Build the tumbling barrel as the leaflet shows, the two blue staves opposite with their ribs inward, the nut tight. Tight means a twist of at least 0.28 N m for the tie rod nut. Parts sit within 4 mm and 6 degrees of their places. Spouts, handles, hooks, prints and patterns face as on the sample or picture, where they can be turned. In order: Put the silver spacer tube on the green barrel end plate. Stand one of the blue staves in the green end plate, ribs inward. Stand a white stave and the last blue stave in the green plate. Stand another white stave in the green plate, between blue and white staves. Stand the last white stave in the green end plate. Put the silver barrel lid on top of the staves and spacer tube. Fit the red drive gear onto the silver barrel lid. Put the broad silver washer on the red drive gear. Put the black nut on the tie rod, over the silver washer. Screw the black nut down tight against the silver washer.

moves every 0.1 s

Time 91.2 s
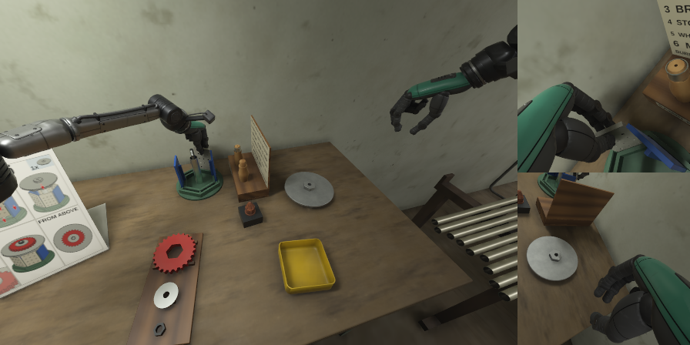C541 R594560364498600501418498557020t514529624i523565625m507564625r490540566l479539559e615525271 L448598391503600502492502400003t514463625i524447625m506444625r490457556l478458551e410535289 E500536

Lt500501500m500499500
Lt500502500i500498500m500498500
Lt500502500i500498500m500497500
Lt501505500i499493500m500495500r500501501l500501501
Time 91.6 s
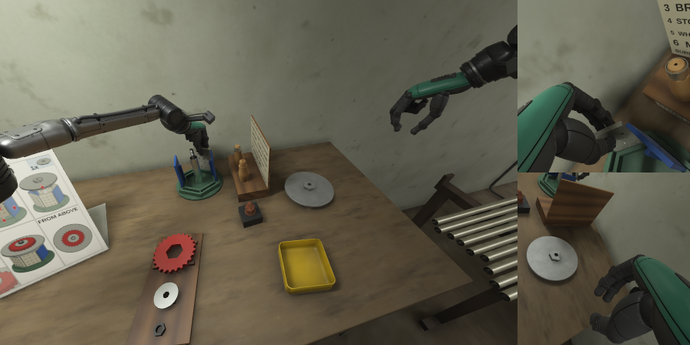C541 R594560364498600501418498557021t514529624i523565625m507565625r490540566l479539559e615525270 L447598391502600502492502400008t514466625i524444625m506441625r490457556l478458551e410535289 E500536

Li500492500m500495500r500500503
Lr500501504l501502505
Lr500503504l501501504
R500497500 L500497499r500502505l501502504
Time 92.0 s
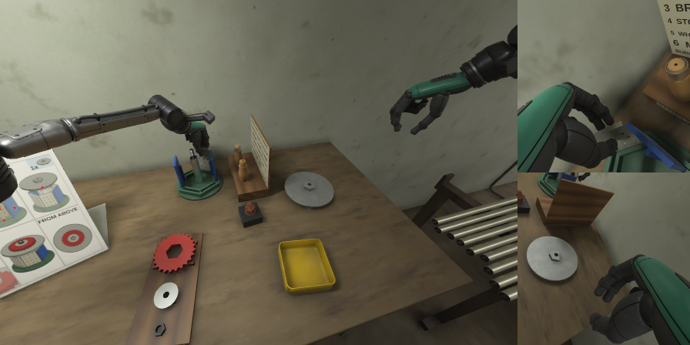C541 R594560364498600501418498557021t514529624i523565625m507565625r490540566l479539559e615525270 L447598391503600502492502400017t515469625i524437625m506437625r490459560l478460555e410535289 E500536

R500485500 L500485499r500500504l500500504
R500471499 L500469500r500500504l500500504
R500459499 L500456500r500500502l500500502
R500454499 L500448499r500500502
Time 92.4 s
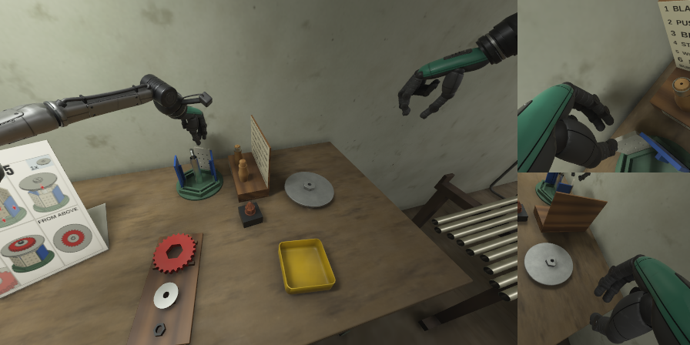C541 R594546364497600501418497557021t514529624i523565625m507565625r490540566l479539559e613522272 L448584391503600502492503400018t515469625i524437625m506437625r490460565l478461559e409531288 E500536

R499458500 L500445499r500500501e502477499
R499468500 L500446500e505475499
R500482500 L500446500
L500449500
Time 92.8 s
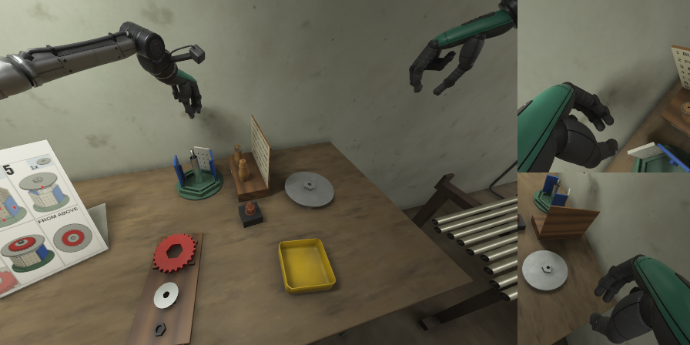C541 R594535364498600501418498557021t514529624i523565625m507565625r490540566l479539559e608516275 L448560391503600502492503400018t515469625i524437625m506437625r490460566l478461559e410521288 E500536

L501456499
L501466499
L500482500
hold
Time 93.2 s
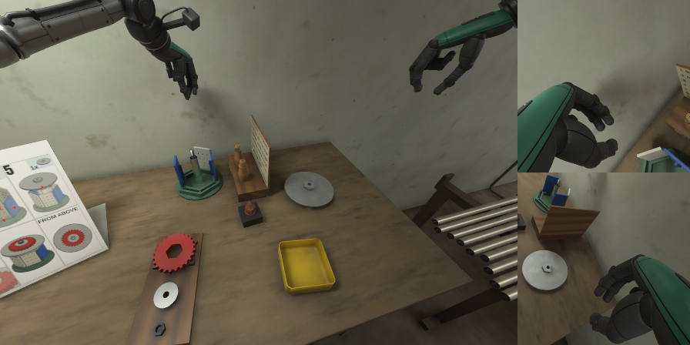C541 R594535364498600501418498557021t514529624i523565625m507565625r490540566l479539559e608516276 L448548391503600502492502400018t515469625i524437625m506437625r490460566l478461559e413517288 E500536

L500500500
hold
hold
B499504501
B497511503
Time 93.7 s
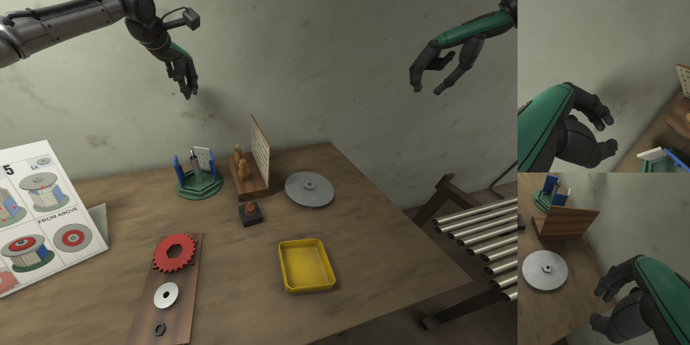C541 R593535364497600501418498557021t514529624i523565625m507565625r490540566l479539559e607516275 L448548391503600502492502400018t515469625i524437625m506437625r490460566l478461559e413517288 E500536

B495519505
B493527506
B491534508
B489540510
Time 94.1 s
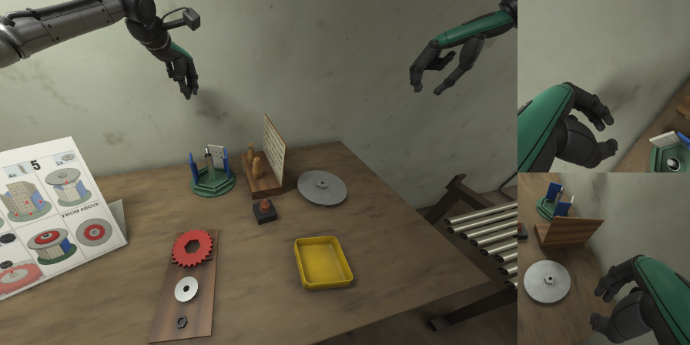C541 R594535364497600501418498557021t514529624i523565625m507565625r490540566l479539559e608516275 L448548391502600502492502400018t515469625i524437625m506437625r490460566l478461559e413517288 E500536

B488545511
B487549511
B486552512
B485554513
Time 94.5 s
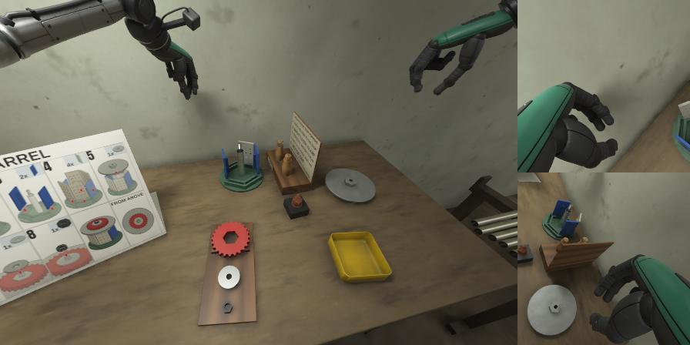C541 R594535364498600501418498557021t514529624i523565625m507565625r490540566l479539559e608516275 L448548391503600502492502400018t515469625i524437625m506437625r490460566l478461559e413517288 E500536

B485554514
L499499499 B485554514
B486553513
B487550512
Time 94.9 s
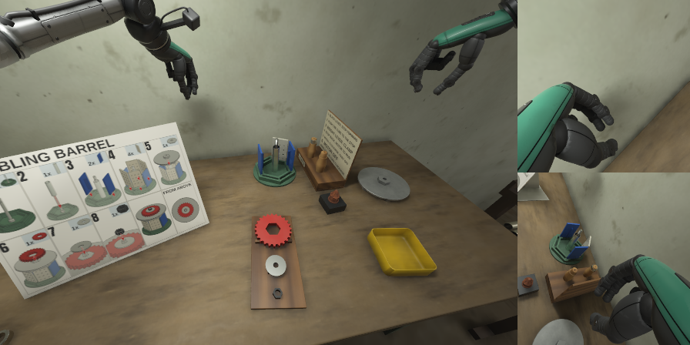C541 R594535364498600501418498557021t514529624i523565625m507565625r490540566l479539559e608516276 L448548391503600502492502400018t515469625i524437625m506437625r490460566l478461559e413517288 E500536

B488546511
B489541510
B490535509
B492528507
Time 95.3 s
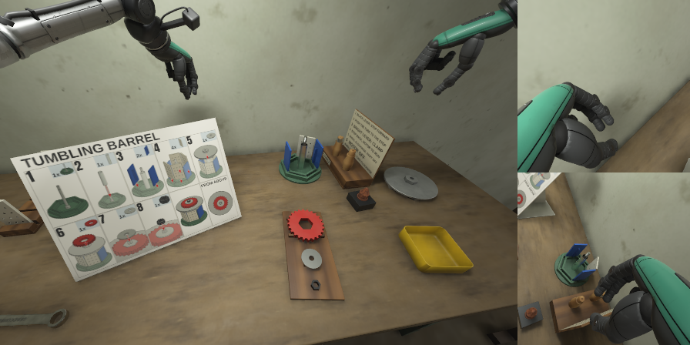C541 R594535364498600501418498557021t514529624i523565625m507565625r490540566l479539559e609516275 L448548391503600502492502400018t515469625i524437625m506437625r490460566l478461559e414517288 E500536

B494521505
B497514503
B499507502
B500505502
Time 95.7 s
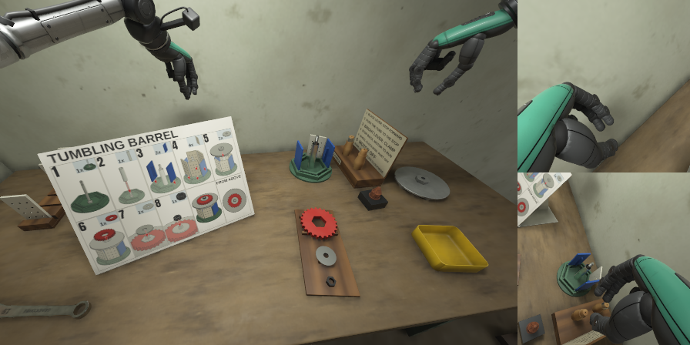C541 R594535364498600501418498557021t514529624i523565625m507565625r490540566l479539559e609516276 L448548391503600502492503400018t515469625i524437625m506437625r490460566l478461559e414517288 E500536

B500512503
B501523505
B501533507
B501542510
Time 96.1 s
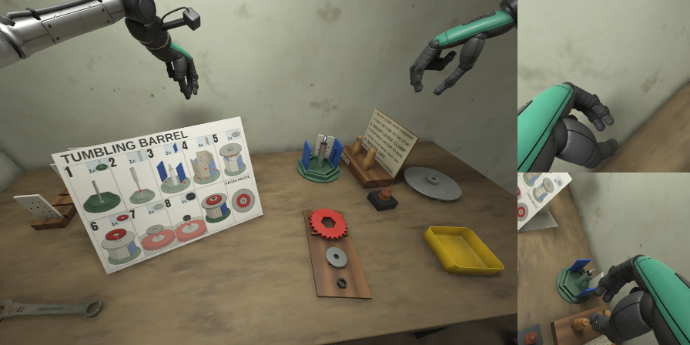C541 R594536364497600501418497557021t514529624i523565625m507565625r490540566l479539559e606516275 L448548391502600502491502400018t515469625i524437625m506437625r490460566l478461559e412517288 E500536

B501549512
B501554513
B501558514
B501561514
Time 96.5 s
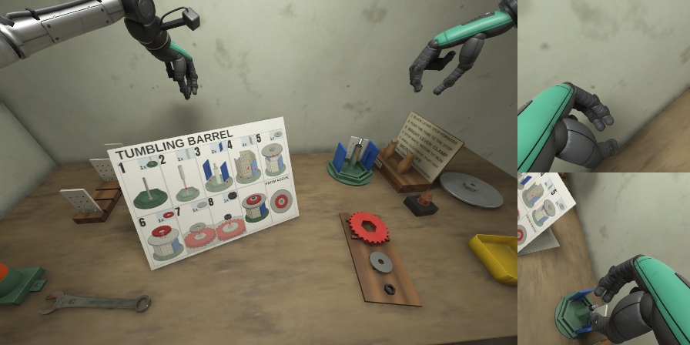C541 R593535364498600501418498557021t514529624i523565625m507565625r490540566l479539559e604516276 L448548391503600502492502400018t515469625i524437625m506437625r490460566l478461559e409517287 E500536

B502562515
B502562515
B501560514
B501556513
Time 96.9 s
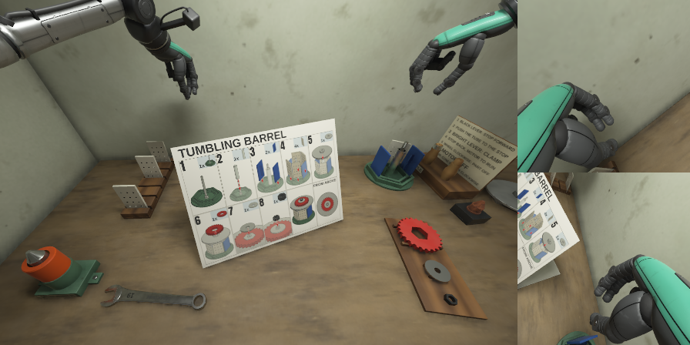C541 R594535364498600501418498557021t514529624i523565625m507565625r490540566l479539559e605516276 L448548391503600502492502400018t515469625i524437625m506437625r490460566l478461559e410517287 E500536

B501550512
B501543511
B501535508
B501526506
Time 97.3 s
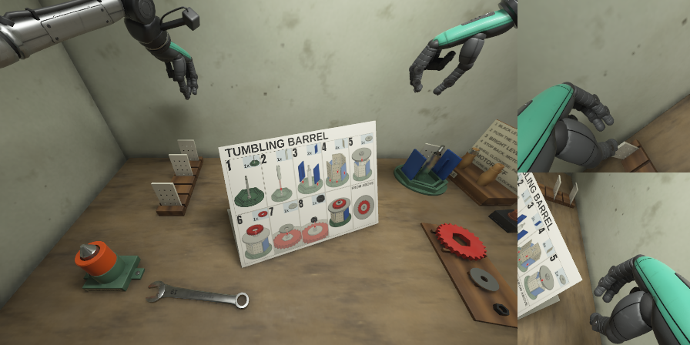C541 R594535364498600501418498557021t514529624i523565625m507565625r490540566l479539559e609516276 L448548391503600502492502400018t515469625i524437625m506437625r490460566l478461559e414517288 E500536

B501516504
hold
hold
hold
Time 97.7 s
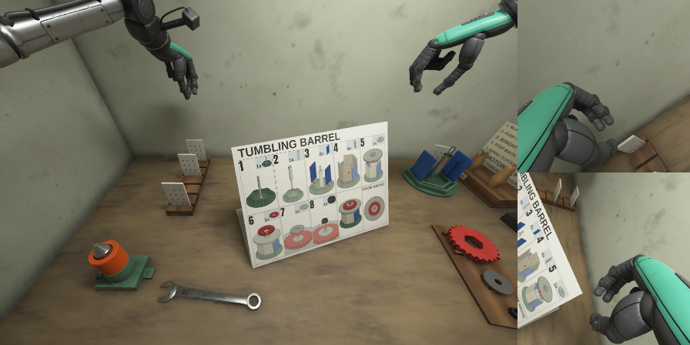C541 R594535364498600501418498557021t514529624i523565625m507565625r490540566l479539559e608516275 L448548391503600502492502400018t515469625i524437625m506437625r490460566l478461559e414517288 E500536

hold
hold
hold
L494513500501499500500t500502500i500498500m500498500
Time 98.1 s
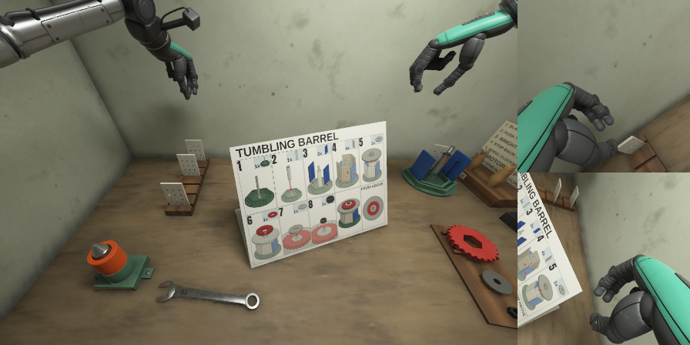C541 R594535364498600501418498557021t514529624i523565625m507565625r490540566l479539559e608516275 L448548391503600502492502400018t515469625i524437625m506437625r490460566l478461559e413517288 E500536

L490526500502497500500
L484537499503496501500
L481542500504495501500
L480547501504495501500e484517494
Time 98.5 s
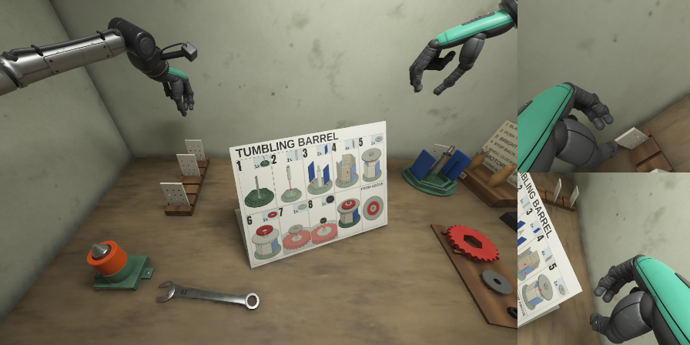C541 R594535364498600501418498557021t514529624i523565625m507565625r490540566l479539559e608516275 L441563391501600507497507400021t515471625i524435625m506435625r490460566l478461559e406523285 E500536

L483547504504495500500e489516495
L488544509e499514501
L495539513e509515508
L499530513
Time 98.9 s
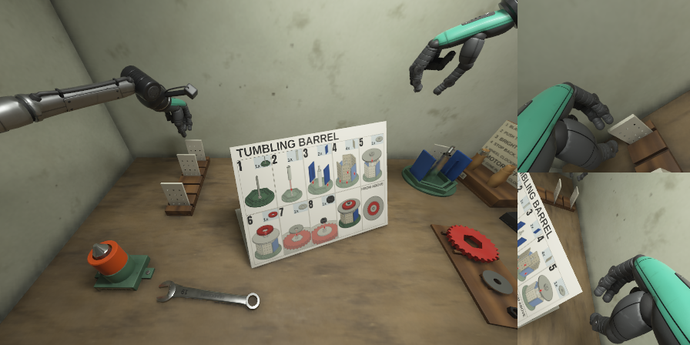C541 R594535364498600501418498557021t514529624i523565625m507565625r490540566l479539559e608516276 L436580394501600510502510401021t515471625i524435625m506435625r490460566l478461559e405530286 E500536

L500520511
L499510506
hold
R500499499 L500499499
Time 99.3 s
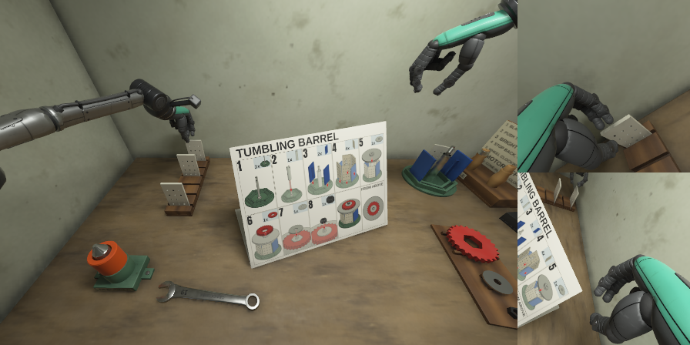C541 R594535364498600501418498557021t514529624i523565625m507565625r490540566l479539559e608516275 L436588397501600510501510400021t515471625i524435625m506435625r490460566l478461559e408533288 E500536

hold
L500500501
L501503506500500501500
L502506510
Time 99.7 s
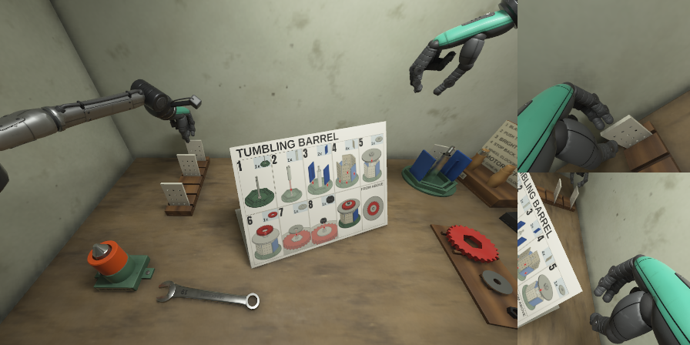C541 R594535364498600501418498557021t514529624i523565625m507565625r490540566l479539559e608516275 L436589398500600510501510401021t515471625i524435625m506435625r490460566l478461559e409533289 E500536

L502508511
L501510509
L501513505
L500513501
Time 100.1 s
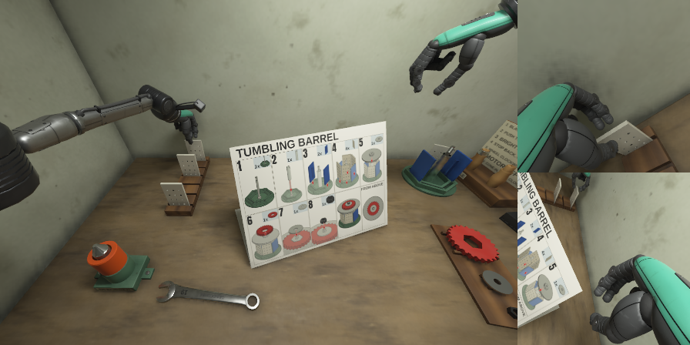C541 R594535364498600501418498557021t514529624i523565625m507565625r490540566l479539559e608516275 L436593402500600510501510400021t515471625i524435625m506435625r490460566l478461559e415537292 E500536

L499513500
L499512500
L500507500
hold
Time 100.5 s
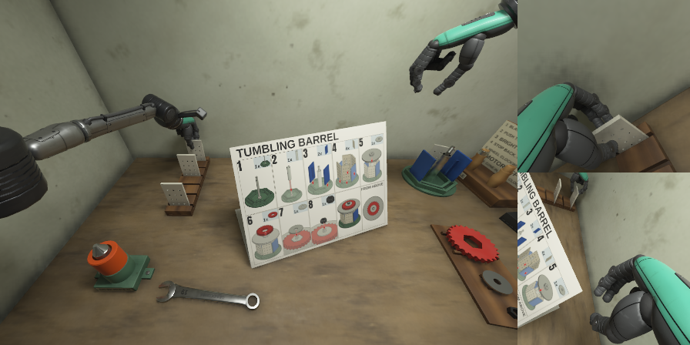C541 R594535364498600501418498557021t514529624i523565625m507565625r490540566l479539559e608516275 L436598402500600510501510401021t515471625i524435625m506435625r490460566l478461559e415539292 E500536

hold
Lt500496500i500503500m500503500
Lt500493500i500505500m500505500
Li500505500m500505500
Lt500494500i500506500m500506500
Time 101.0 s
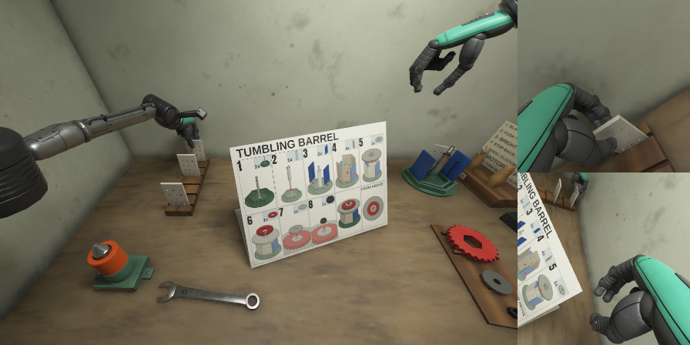C541 R594535364498600501418498557021t514529624i523565625m507565625r490540566l479539559e608516275 L436598402500599510501510401013t515467625i524439626m506439626r490460566l478461559e415539292 E500536

Lt500494500i500506500m500506500
Lt500495500i500506500m500506500
L500500499t500496500i500506500m500506500
Lt500494498i499503499m500503499
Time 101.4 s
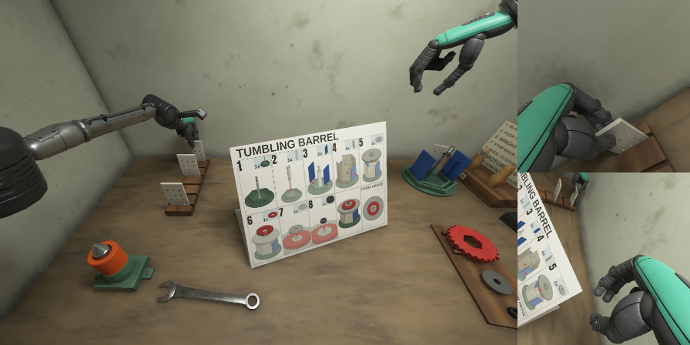C541 R594535364498600501418498557021t514529624i523565625m507565625r490540566l479539559e608516275 L436598402500599510501510401003t515463625i524444626m507444626r490460566l478461559e415539292 E500536

Lt501488496i499504498m499504497r500500498l501499499
Lt502482493i498506497m499506496r500500497l501499497
L500498500m499507496
L500485499t502485494i498508497r500500497l501500498
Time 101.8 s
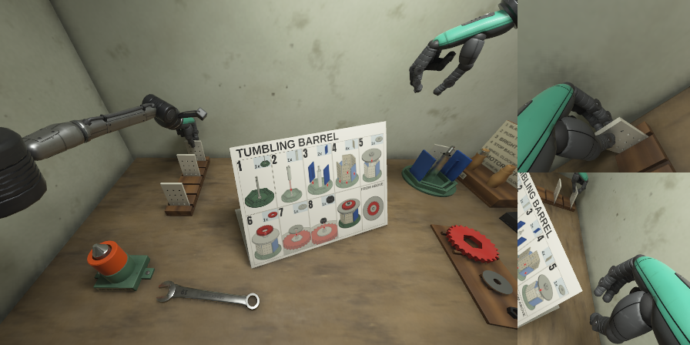C541 R594535364498600501418498557021t514529624i523565625m507565625r490540566l479539559e608516275 L436598402500599510501510401001t515461625i524445626m506445626r490460564l479460557e415539292 E500536

L500470497r500500497l501500498
L500458493l500500498e489478494
L500452490r500500497l500500498e488474493
L499449488
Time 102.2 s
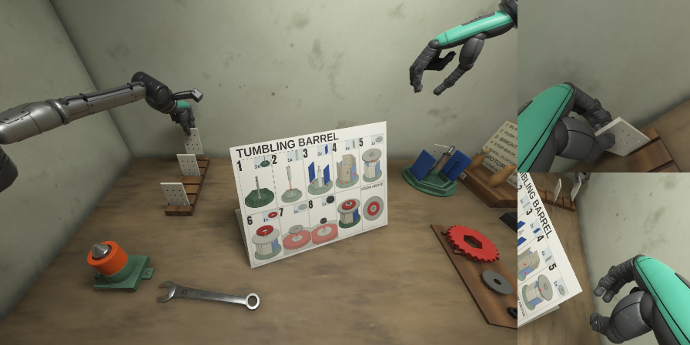C541 R594535364498600501418498557021t514529624i523565625m507565625r490540566l479539559e608516275 L436582399500599510501510401001t515461624i523445626m506445625r490460560l479460554e411530289 E500536

L500449487r500499497l500499498
L500450486499499500500
L500451484499498500500
L500452481498495500500r500499498l500499498e495477491
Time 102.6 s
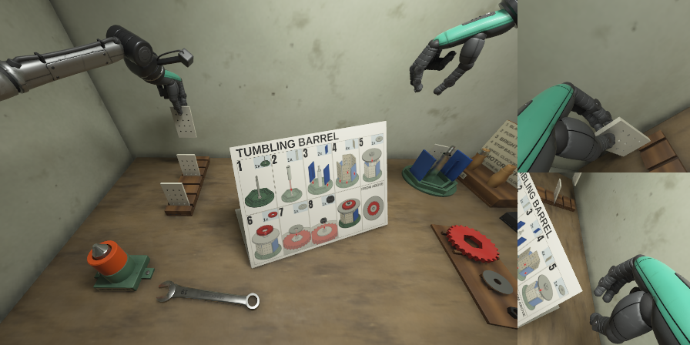C541 R594535364498600501418498557021t514529624i523565625m507565625r490540566l479539559e608516275 L436560393500600510503510401001t515461624i523445626m506445625r490459558l478459552e406522285 E500536

L499453478497491500500e497474490
L499454476496490500500
L499454476496491499500r499498499
L499456477496491499500
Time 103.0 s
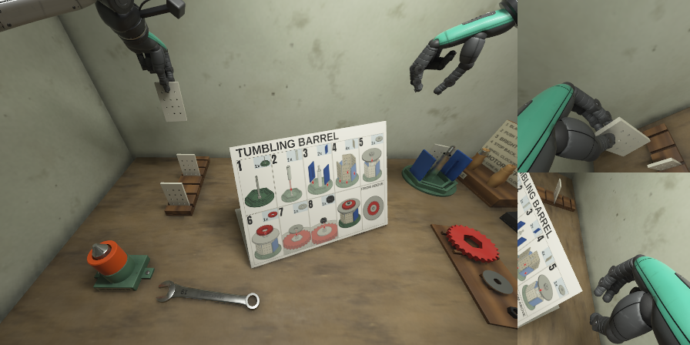C541 R594535364498600501418498557021t514529624i523565625m507565625r490540566l479539559e608516275 L436540383499600505516505401001t515461624i523445626m506445625r490458556l478458551e405512281 E500536

L499458479496491500500
L499465482497492500500
L500474486498494500500
L500486492498497500500
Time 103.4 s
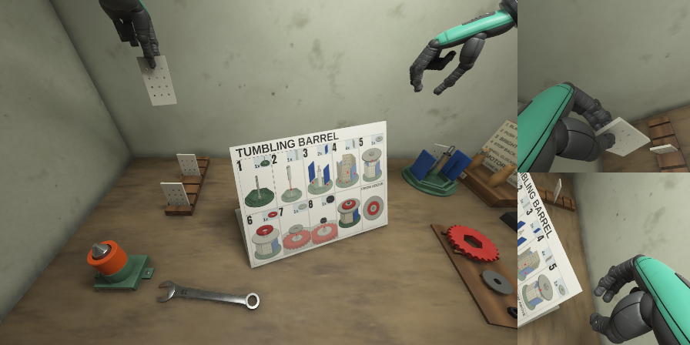C541 R594535364498600501418498557021t514529624i523565625m507565625r490540566l479539559e608516275 L436524375499600502528502404001t515461624i523445626m506445625r490457556l478458551e406505279 E500536

hold
hold
hold
hold
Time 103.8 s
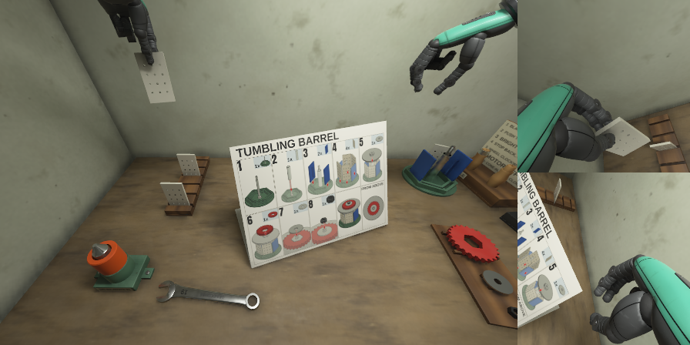C541 R594535364498600501418498557021t514529624i523565625m507565625r490540566l479539559e608516275 L436523375499600500528500404001t515461624i523445626m506445625r490457556l478458551e407505279 E500536

hold
hold
L501500500
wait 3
B499497496
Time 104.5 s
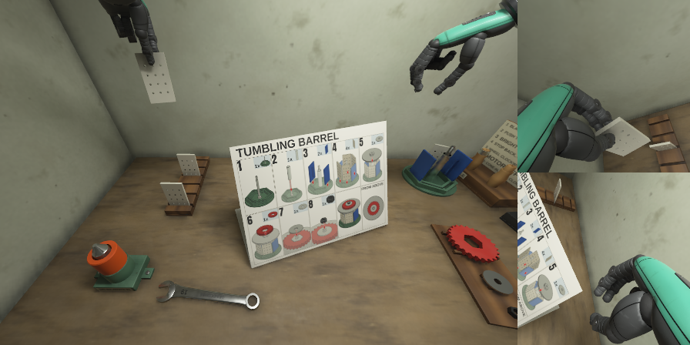C541 R594535364498600501418498557021t514529624i523565625m507565625r490540566l479539559e608516275 L436524375499600500528500404001t515461624i523445626m506445625r490457556l478458551e407505279 E500536

B498490484
B495481469
B492473454
L508497498t501485495 B489466442
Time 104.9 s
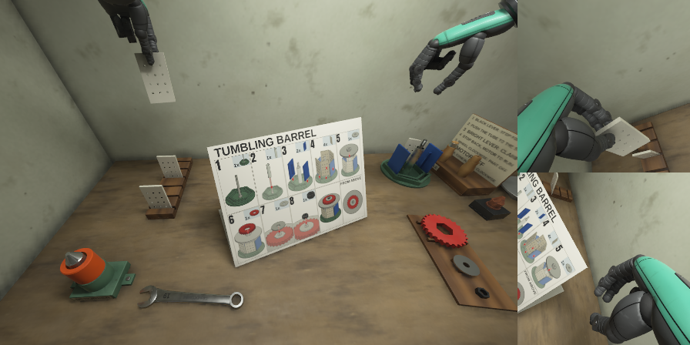C541 R594535364498600500418498557021t514529624i523565625m507565625r490540566l479539559e609516275 L436524375500600500528500404001t515461624i523445626m506445625r490457556l478458551e409505279 E500536

B488461434
B487460432
B487462434
B489465441
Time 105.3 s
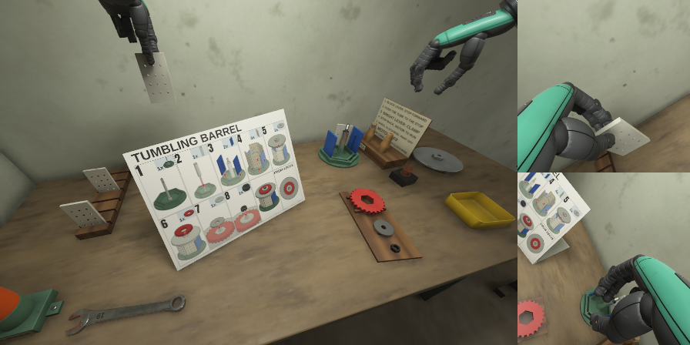C541 R594535364497600501418498557021t514529624i523565625m507565625r490540566l479539559e607516275 L436524375499600500528500404001t514461625i523445626m506445625r490457556l478458551e406505279 E500536

B491471451
B494480464
B497489480
B500495490
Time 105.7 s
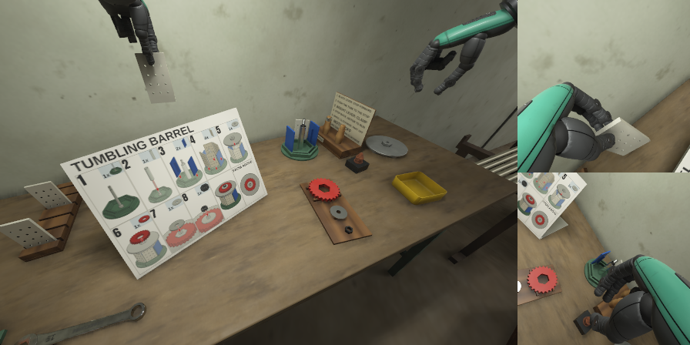C541 R594535364497600501418497557021t514529624i523565625m507565625r490540566l479539559e606516276 L436523375499600500528501404001t514461625i523445626m506445625r490457556l478458551e406505280 E500536

B504492485
B509484470
B513475454
B516469442
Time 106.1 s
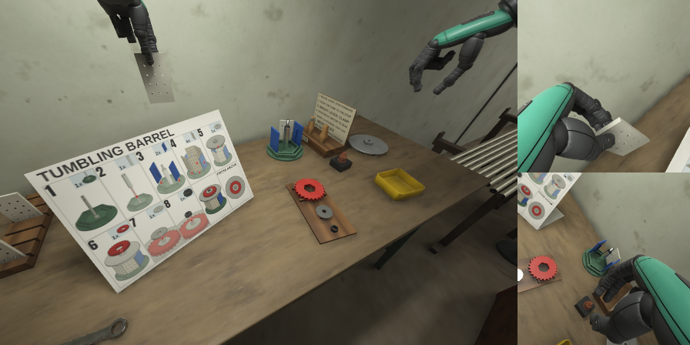C541 R594534364499600501418498557021t514529624i523565625m507565625r490540566l479539559e610516276 L436524375500600501528500404001t514461625i523445626m506445625r490457556l478458551e409505280 E500536

B517464435
B518463432
B517465434
B515470441
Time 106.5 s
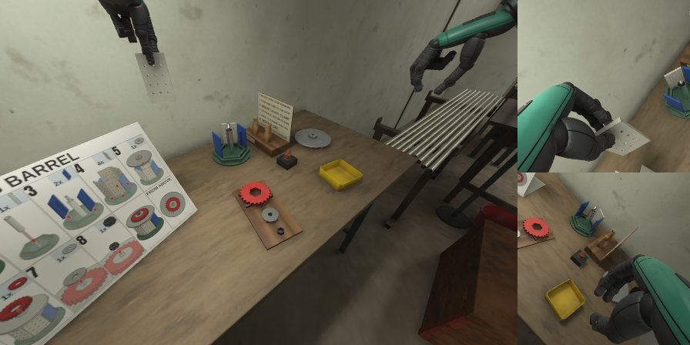C541 R594535364497600500418498557021t514529624i523565625m507565625r490540566l479539559e607516275 L436524375499600500528500404001t514461625i523445626m506445625r490457556l478458551e407505279 E500536

B512475451
B509482464
B505490480
hold
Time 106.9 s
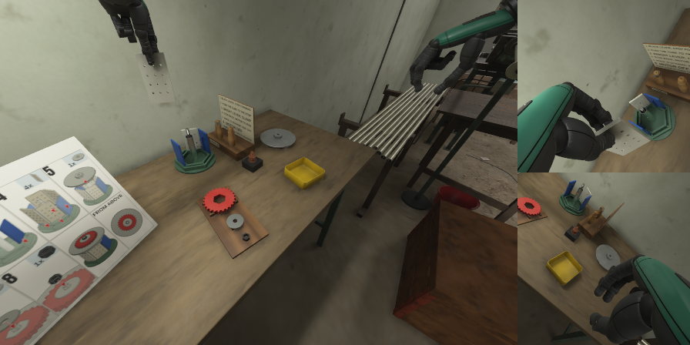C541 R594536364497600501418497557021t514529624i523565625m507565625r490540566l479539559e607516275 L436524375499600500528500404001t514461625i523445626m506445625r490457556l478458551e406505279 E500536

hold
hold
hold
hold
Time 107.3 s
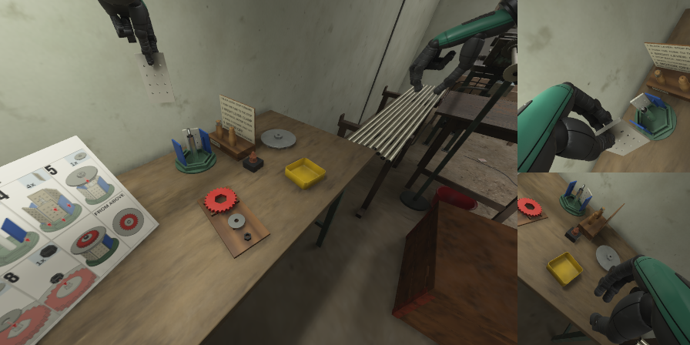C541 R594535364498600501418498557021t514529624i523565625m507565625r490540566l479539559e609516276 L436524375500600500528500404001t514461625i523445626m506445625r490457556l478458551e408505279 E500536

hold
hold
hold
hold
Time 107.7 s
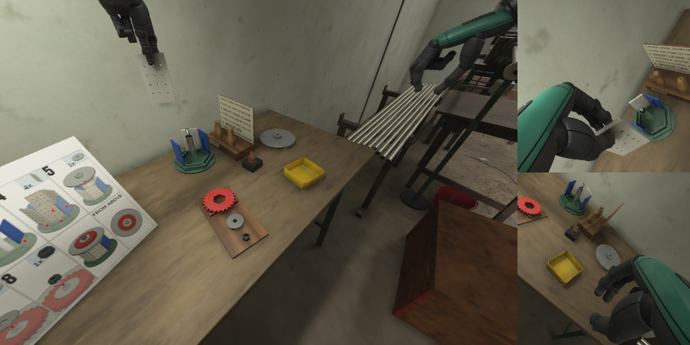C541 R594535364498600501418498557021t514529624i523565625m507565625r490540566l479539559e608516275 L436524375499600500528500404001t514461625i523445626m506445625r490457556l478458551e407505279 E500536

hold
L501511505501500500500
L501524511
L500535516502500500500
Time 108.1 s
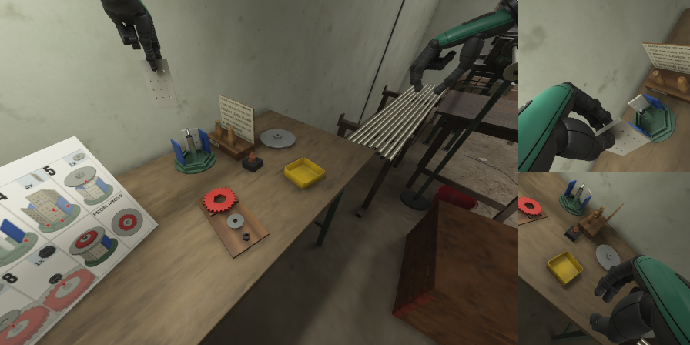C541 R594535364498600501418498557021t514529624i523565625m507565625r490540566l479539559e608516276 L436529377499600501528501404001t514461625i523445626m506445625r490457556l478458551e407507280 E500536

L499540519503500500500
L499544519503500500500
L500545519503500500500e500516506
L500545518503500500500e502515507
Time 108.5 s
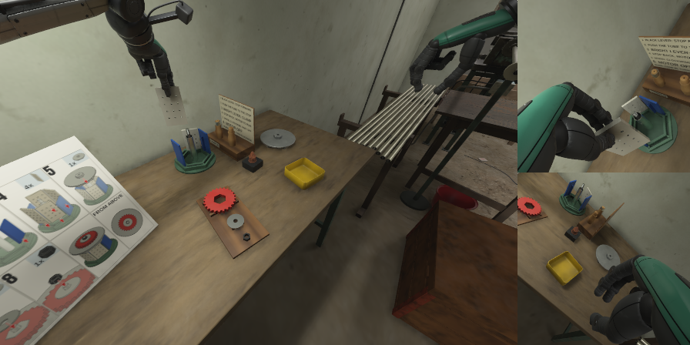C541 R594535364498600501418498557021t514529624i523565625m507565625r490540566l479539559e608516275 L436548385499600505528505404001t514461625i523445626m506445625r490457556l478458551e406515283 E500536

L501544517503500500500e502517506
L500547514502500500500e501518506
L499547510502500500500
L499548505
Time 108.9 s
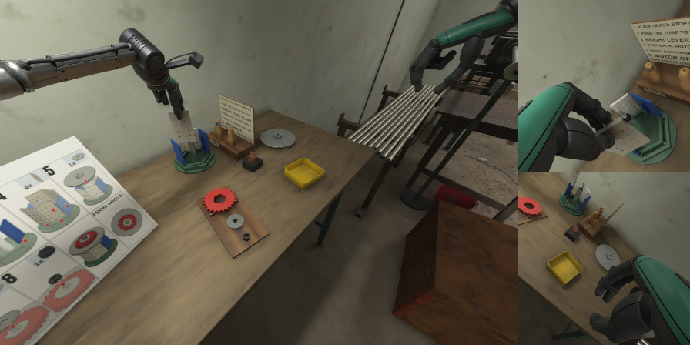C541 R594535364498600501418498557021t514529624i523565625m507565625r490540566l479539559e608516275 L435568392499600508528508404001t514461625i523445626m506445625r490457556l478458551e407522286 E500536

L500547502
L500543502
L500537501e502513503
L500527501e503508503
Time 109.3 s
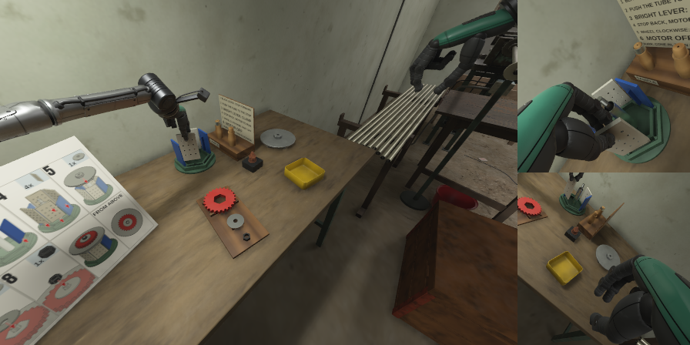C541 R594535364498600501418498557021t514529624i523565625m507565625r490540566l479539559e608516275 L435587393499600508528508404001t514461625i523445626m506445625r490457556l478458551e408530288 E500536

L500517500
L499508500
L499502499
hold
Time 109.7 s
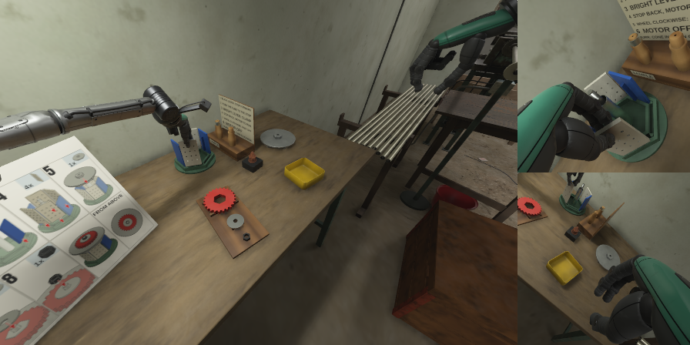C541 R594535364498600501418498557021t514529624i523565625m507565625r490540566l479539559e608516275 L435592393499600508528508404001t514461625i523445626m506445625r490457556l478458551e408532288 E500536

L500499500
hold
hold
L500499502
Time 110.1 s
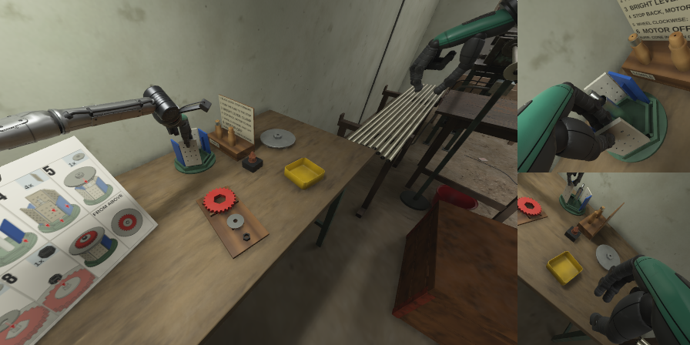C541 R594535364498600501418498557021t514529624i523565625m507565625r490540566l479539559e608516275 L435592393499600508528508404001t514461625i523445626m506445625r490457556l478458551e408532288 E500536

L499500504499500500500
L499500505
L500500505
L500501504
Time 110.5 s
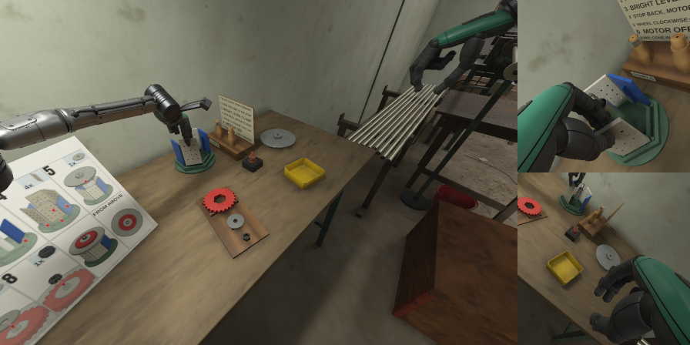C541 R594535364498600501418498557021t514529624i523565625m507565625r490540566l479539559e608516275 L435592395499600507528507404001t514461625i523445626m506445625r490457556l478458551e410532289 E500536

L499502503
L499503502
L500504500
L500505500
